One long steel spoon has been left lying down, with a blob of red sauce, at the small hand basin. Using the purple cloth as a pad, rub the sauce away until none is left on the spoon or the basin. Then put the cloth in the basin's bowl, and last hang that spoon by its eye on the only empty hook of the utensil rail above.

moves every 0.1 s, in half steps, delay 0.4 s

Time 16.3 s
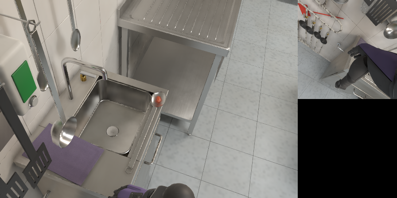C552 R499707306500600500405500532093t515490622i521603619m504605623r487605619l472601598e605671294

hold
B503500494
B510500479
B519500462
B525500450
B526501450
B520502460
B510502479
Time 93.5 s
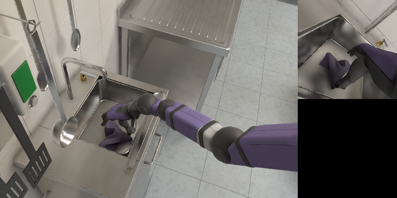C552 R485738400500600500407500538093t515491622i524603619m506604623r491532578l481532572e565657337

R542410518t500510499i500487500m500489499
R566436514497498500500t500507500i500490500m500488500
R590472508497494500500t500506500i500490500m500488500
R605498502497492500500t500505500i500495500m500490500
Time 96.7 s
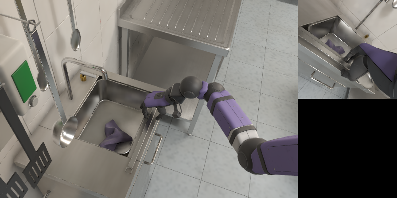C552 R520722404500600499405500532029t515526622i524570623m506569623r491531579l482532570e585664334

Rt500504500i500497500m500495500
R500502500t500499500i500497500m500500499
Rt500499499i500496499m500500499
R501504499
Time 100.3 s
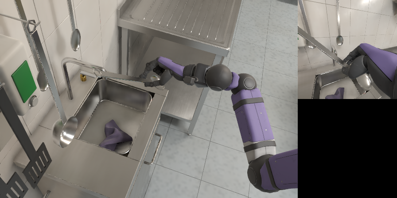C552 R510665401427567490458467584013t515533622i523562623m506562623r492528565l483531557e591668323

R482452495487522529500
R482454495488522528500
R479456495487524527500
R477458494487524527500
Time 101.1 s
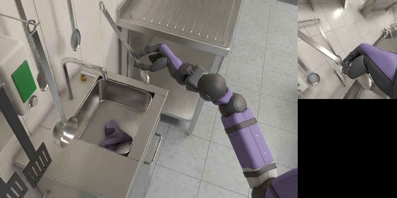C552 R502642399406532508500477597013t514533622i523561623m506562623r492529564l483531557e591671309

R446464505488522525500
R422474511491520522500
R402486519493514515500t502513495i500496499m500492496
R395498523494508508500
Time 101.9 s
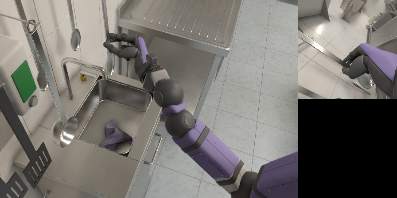C552 R479628402405501532532499595013t514533622i523562623m506562623r492529564l483531557e577669311

R467506509
R487502504
hold
hold
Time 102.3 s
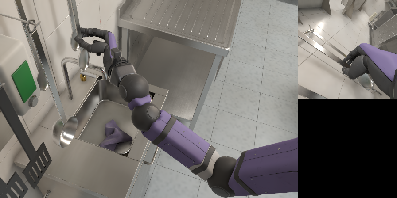C552 R460630407405500533533500595013t514533622i524562623m506562622r492529564l483531557e561662318

R524498491
R553496480
R580496471
R591492465
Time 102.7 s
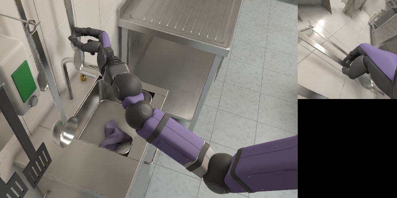C552 R457630408405500533533500595013t514533622i524562623m506562622r492529564l483531557e557660319

R598494461
R601496461500498497500
R600504462504492490500
R593514467507486485500t503513496
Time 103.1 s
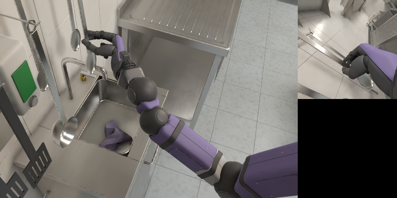C552 R469629403406500533533500594013t514533622i524562623m506562622r492529564l483531557e565665316

R573526475510482479500
R547532483513478476500
R530536488513478473500
R524538491513478473500
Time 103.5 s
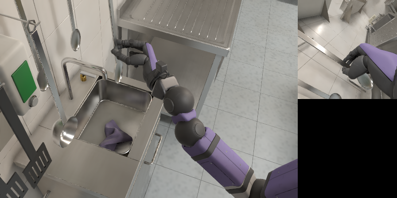C552 R490630395404505529529496596013t514533622i524562623m506562622r492529564l483531557e583670307

R520538492513476473500
R519538493513476473500
R516538493513478473500
R514540492513478473500t500513496m499493498
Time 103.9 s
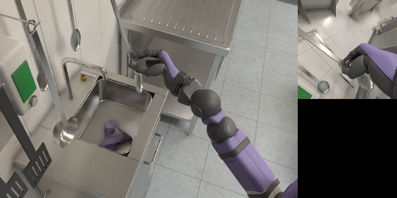C552 R500637390404521516513484598013t516533622i524562623m506561622r492529564l483531557e595672299

R513542490513476471500
R511544492513476471500
R509546492513478473500
R507550490513478473500
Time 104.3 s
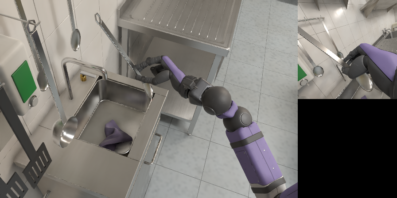C552 R504646388408539504493473596013t516533622i524562623m506561622r492529564l483531557e596672299

R504552490512478472500
R503554492512478472500
R500556492513478473500
R499558490515476472500
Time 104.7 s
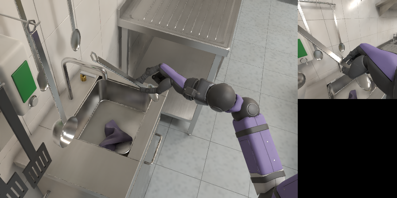C552 R507657386418557495472467590013t515533622i524562623m506562623r492529564l483531557e594671304

R499558487513478471500
R500556489512478472500
R499558487512478472500
R499558490515478472500
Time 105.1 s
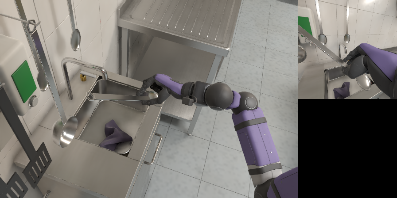C552 R508670384433573489451467581014t515533622i524562623m506562623r492529564l483531557e593671308

R499560487515478472500
R500560489513478473500
R499558490513478473500
R500558492513478471500
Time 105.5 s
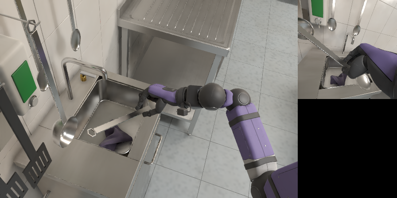C552 R509683381452587487432472568014t515533622i524562623m506562623r492529564l483531557e592670313

R500560494513478471500t500512495m500492496
R502560496513480473500
R502558496512480475500
R503554497513482476500
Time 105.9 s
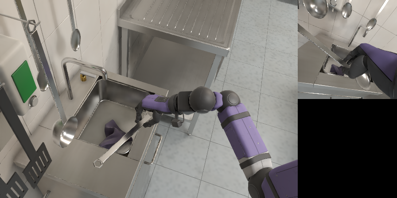C552 R509696379472595490417481553014t515533622i524562623m506562623r492529564l483531557e590670315

R503544500510486482500
R503538497506492489500
R500530500503496494500
R500528497
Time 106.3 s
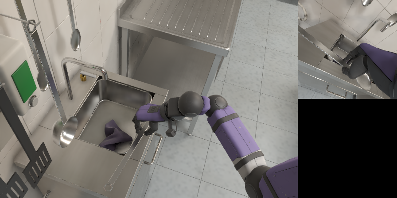C552 R510709378493600496408495538014t515533622i524562623m506561622r492529564l483531557e588670316

R501526499
R503524500
R501514501
hold
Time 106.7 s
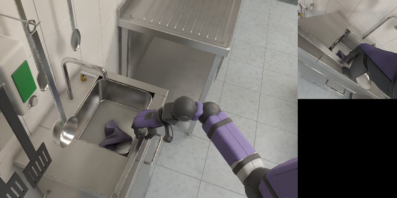C552 R511717378500600500406500533013t515533622i524562623m506561622r492529564l483531557e587670314

hold
hold
R500500500t500509497i499496499m500494498r500500499
Rt500503499i500499500m500498499
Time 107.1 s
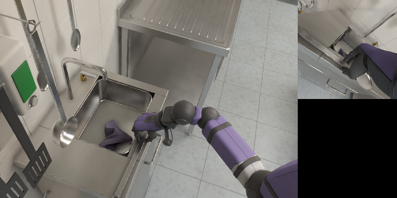C552 R511722378500600500406500533013t515533622i524562623m506561622r492529564l483531557e588670313

Rt500499500i500501500m500501500r499500500
Rt500498500i500502500m500502500r499500500
Rt500497500i500503500m500503500r500500499
Rt500496500i500505500m500504500r500500499
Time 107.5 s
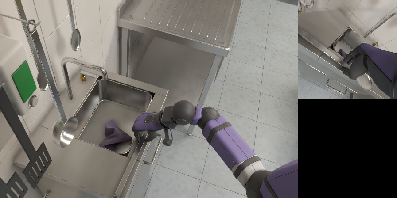C552 R511722378500600500406500533014t515533622i524562623m506562623r492529564l483531557e588670313

Rt500495500m500505500r500500503l500500506
Rl500500508
Rr499501509l500501510
Ri500501500m500501500l500501505
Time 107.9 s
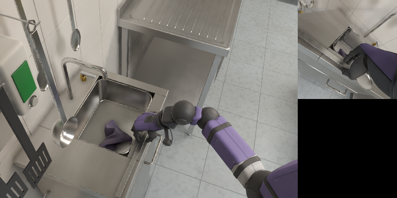C552 R511721378500600500406500533020t514530622i524565623m506564623r492529565l483531557e588670313

R499496499i500502500m500502500r500502506l500502504
R497478500r500501503l500501502
R494460506t501496500i500504500m500504500r500501503l500501502
R475454524500508500500t501488500i500512500m500512500l500500504
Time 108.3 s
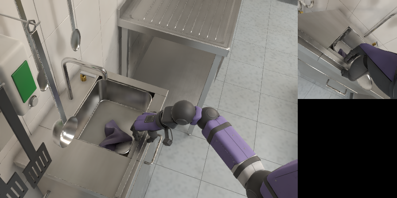C552 R511721378500600500406500533027t514526622i524568623m506569623r492529572l482531565e588670313

R455462540500516500500t500485500i500514500m500514500
R437480552500520500500i500511500
R431500561501522499500t500494500
R432518562501522499500
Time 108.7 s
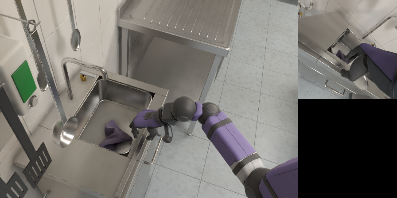C552 R510716379500600500406500534033t515524622i524572623m506572623r491531577l482532568e587670314

R435532562503522500500
R442544561503518500500
R445554558503516500500
R451556556501514501500
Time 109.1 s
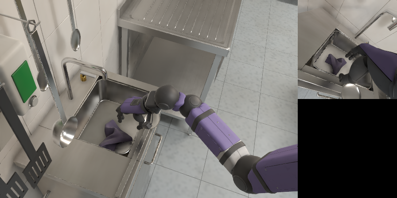C552 R497713391500600500412500547059t515511622i524585623m506585623r491531578l482532570e580667322

R455554549501512501500
R467542538503510500500
R477528525
R490516513
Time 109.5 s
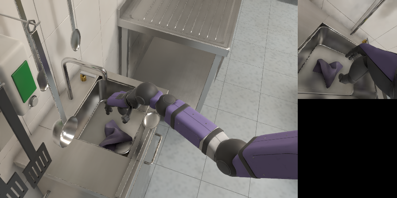C552 R484723404500600500419500558059t515510622i524585623m506585623r491531578l482532570e568661331

R497506506
R500502500500502500500
hold
R500500500
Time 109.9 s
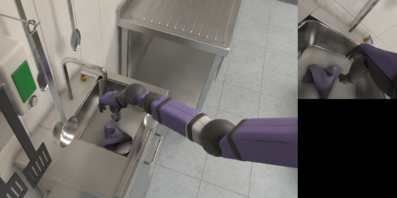C552 R477730411500600500422500563059t515510622i524585623m506585623r491531578l482532570e557652340

hold
R500510500e500510500
R500522500e500524500
R501538499e500536500
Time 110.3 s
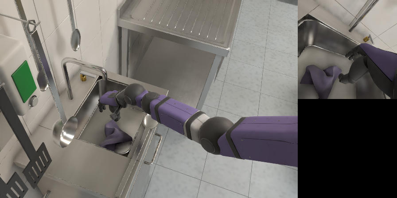C552 R477730411500600500422500563059t515510622i524585623m506585623r491531578l482532570e556651341

R500550500e497538503
R500552500e496540504
R499546501e497540503
R500542500e500542500
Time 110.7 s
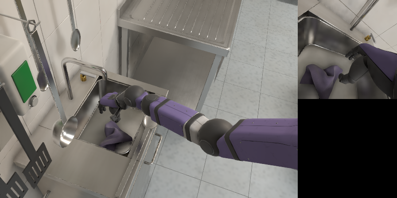C552 R477734411500600500422500563059t515510622i524585623m506585623r491531578l482532570e556653341

R500540500e501544499
R500542500e501544499
R500544500e500544500
R501536501e503546497
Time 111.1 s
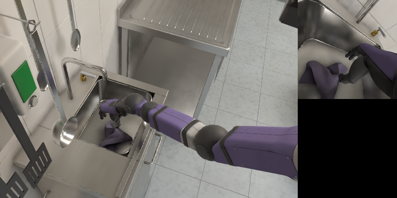C552 R477745411500600500422500563059t515510622i524585623m506585623r491531578l482532570e555661341

R500522500e506542494
R500510500
hold
hold
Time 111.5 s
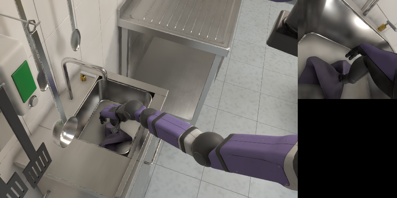C552 R477754411500600500422500563059t515510622i524585623m506585623r491531578l482532570e555671341

hold
hold
R500502500
R500508500
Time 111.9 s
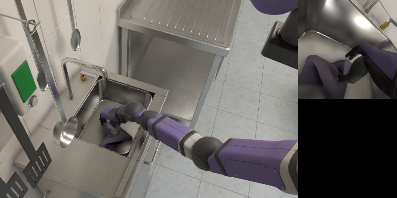C552 R477755411500600500423500563059t515510622i524585623m506585623r491531578l482532570e556676340

R500512500
R500510500
R500506500
hold
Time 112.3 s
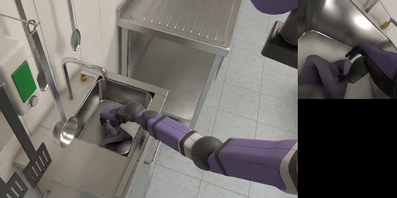C552 R477756411500600500423500563059t515510622i524585623m506585623r491531578l482532570e556676341

hold
R501504499
Rt500506500i500495500m500495500
hold
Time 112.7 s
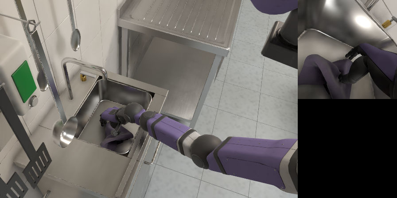C552 R477758411500600500422500563060t515510622i524585623m506585623r491531578l482532570e555675341

R500504500i500495500m500495500
Ri500495500m500495500
Ri500495500m500495500
R500504500i500495500m500495500
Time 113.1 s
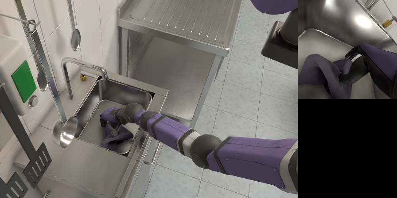C552 R477758411500600500423500563055t515512622i524582623m506582623r491531578l482532570e555675341

Rt500503500i500495500m500495500
Ri500495500m500495500
Rt500504500i500495500m500495500
Rt500504500i500495500m500495500
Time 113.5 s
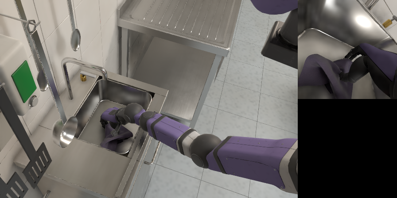C552 R477758411500600500423500563046t515515622i524576623m506576623r491531578l482532570e554675342

Rt500505500i500495500m500495500
R501504499t500506500i500494500m500495500
Rt500506500i500494500m500495500
Rt500506500i500494499m500495500
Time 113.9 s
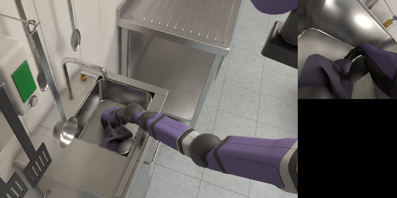C552 R477758411500600500423500563038t515517622i524570623m506570623r491531578l482532570e554674342

Rt500506500i500494499m500495500
Rt500506500m500495500
Rt500507500i500498500m500495500
Rt500507500i500496499m500494500
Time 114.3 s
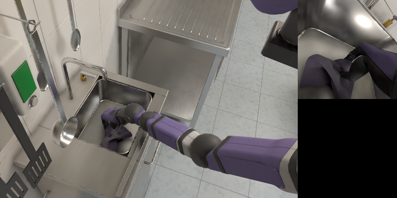C552 R477758411500600500423500563027t515522622i524563623m506564623r491531578l482532570e554674342

Rt500507500i500495499m500494500
Rt500505499m500493499
Rt500503499i500495499m500493499
Ri499494499m500492499
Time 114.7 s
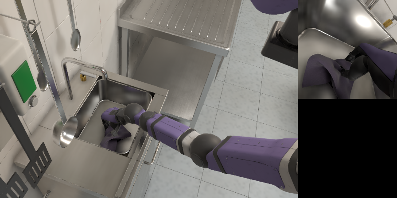C552 R477758411500600500423500563018t515526623i524559622m506559623r491531578l482532570e554674342

Ri499494498m500492499
Rt500509498i499497499m500496498
Rt502524493i497491497m498489494r500499497l501500498
Rt504537484i496485493m497483489r500499496l501499496
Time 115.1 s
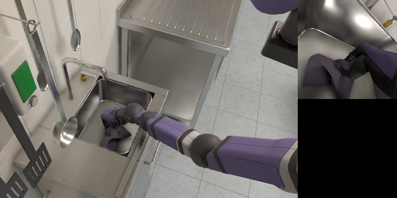C552 R477758411500600500423500563013t515527623i525555621m506554624r491531578l482532570e554674342

Rt505541479i495482491m498479487r500499496l502499496
Rt506539480r500499496l502499496
Rm498481488r500499496l502500496
Rr500499496l501499496
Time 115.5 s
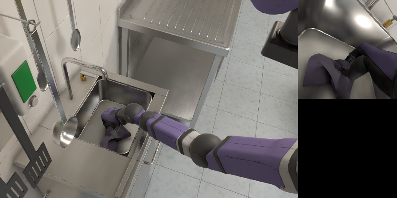C552 R477758411500600500423500563008t515528623i523552620m505552624r491531577l482532569e554674342

Rt505538480m498480488r500499496l501499496
Ri495482491r500499496l500499496
R503492500r500499496
R510472502t505539480m497479488r500499496
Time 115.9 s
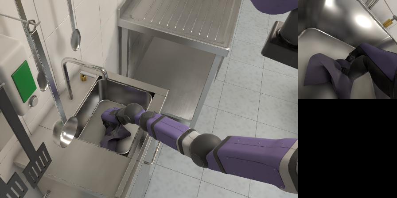C552 R477758411500600500423500563006t515531622i523551620m506551623r492530573l484531563e554674342

R520448506m497478487r500500496l500501499
R529424513
R535408522t505540479r500500497l500501499
R540406528r500500497
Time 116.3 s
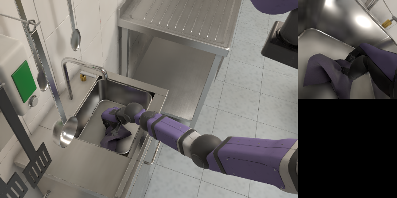C552 R478757411500600500422500563005t515531622i524551620m506551623r492528568l483530559e555675341

R545408532i493482491
R550412535l501500500
R557418537r500501498
R563428537499498501500t505541479
